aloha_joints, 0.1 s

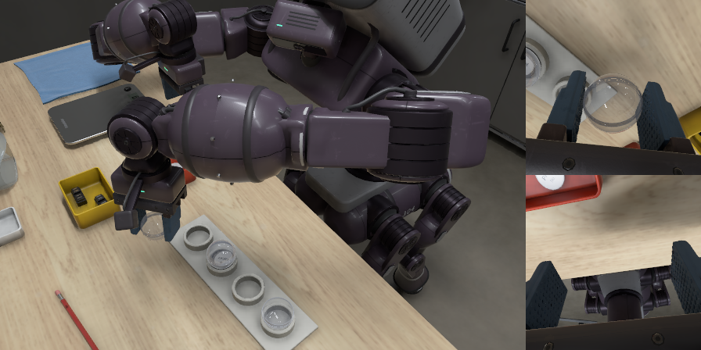R joints 132 54 -46 123 -73 115 -78, 594 -55 110, 0 0 -100, 0 -100 0, 94. L joints -6 147 63 91 -68 83 -90, 779 202 90, 10 9 -99, 65 -76 0, 47. Torso joints 11. Camera 902 692 628, -41 -61 -67, -83 56 -1
[-0.103, 2.562, 1.103, 1.596, -1.192, 1.455, -1.563, 0.50, 2.303, 0.941, -0.800, 2.142, -1.270, 2.005, -1.358, 1.00, 0.011]

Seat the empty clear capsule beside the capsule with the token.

[-0.054, 2.545, 1.079, 1.651, -1.172, 1.481, -1.361, 0.48, 2.303, 0.940, -0.801, 2.142, -1.271, 2.005, -1.358, 1.00, 0.011]
